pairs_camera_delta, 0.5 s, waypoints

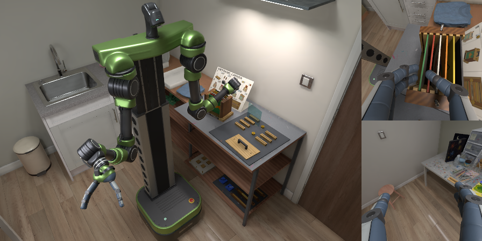R -307 330 1002, 5 93 -36, -100 5 0, 126, tips 0 -75 146, 12 74 147, -12 74 147. L 314 -186 2015, -49 44 75, 65 -38 65, 13, tips 0 16 146, 12 -14 146, -12 -14 146. Base. Camera 1331, -4 -78 -63

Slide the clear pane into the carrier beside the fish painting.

R: position x=+0 y=+0 z=+0 index index_x=+0 index_y=+0 index_z=+0 middle middle_x=+0 middle_y=+0 middle_z=+0 | L: position x=+0 y=-7 z=-5 rotation rx=+0.0 ry=-0.1 rz=+0.0 grip=+2 thumb thumb_x=+0 thumb_y=+0 thumb_z=+0 index index_x=+0 index_y=-1 index_z=+0 middle middle_x=+0 middle_y=-2 middle_z=+0 | base forward=+0 left=+0 turn_left=+0.0
